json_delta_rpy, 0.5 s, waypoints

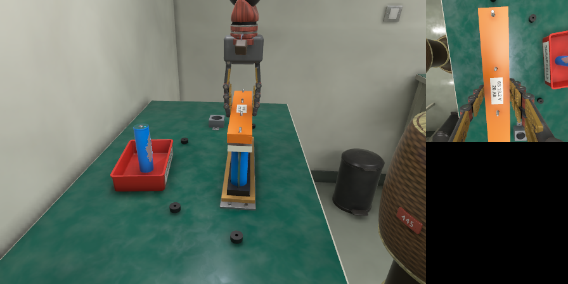R 497 -301 183, 0 0 -100, 94 -33 0, 53. Base. Camera 725 379 444, -19 -87 -45, -98 22 -1

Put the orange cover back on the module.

{"arm": {"position": {"x": -0.7, "y": 0.4, "z": -7.8}, "rotation": {"roll": 0.1, "pitch": 0.3, "yaw": -0.6}, "grip": 0.53}, "base": {"forward": 0.0, "left": -0.3, "turn_left": 0.0}}
